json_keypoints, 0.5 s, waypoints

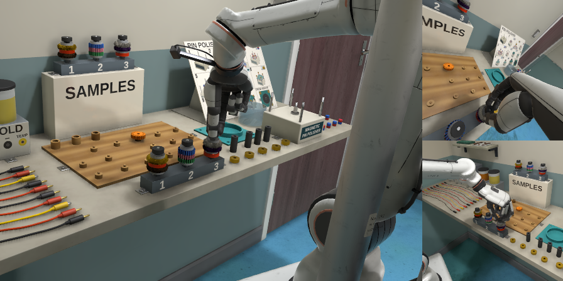R 501 25 102, 1 1 -100, 80 -60 0, 16, tips 22 47 177, 34 84 178, 9 84 178, -15 61 79, -31 59 72. Base. Camera -360 558 463, 80 -49 -36, -49 -87 10
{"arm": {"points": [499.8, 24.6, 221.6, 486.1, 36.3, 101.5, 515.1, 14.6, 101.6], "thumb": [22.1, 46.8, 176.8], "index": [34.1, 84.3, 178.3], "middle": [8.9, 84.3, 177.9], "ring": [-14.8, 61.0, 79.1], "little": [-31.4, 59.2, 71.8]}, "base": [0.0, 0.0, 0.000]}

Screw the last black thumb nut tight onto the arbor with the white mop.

{"arm": {"points": [501.6, 26.0, 221.1, 501.9, 36.6, 101.1, 500.1, 15.7, 101.1], "thumb": [24.4, 66.2, 170.6], "index": [31.6, 72.6, 174.4], "middle": [8.5, 75.5, 174.5], "ring": [-15.1, 61.5, 78.7], "little": [-30.7, 59.2, 71.8]}, "base": [-0.1, 0.0, 0.000]}
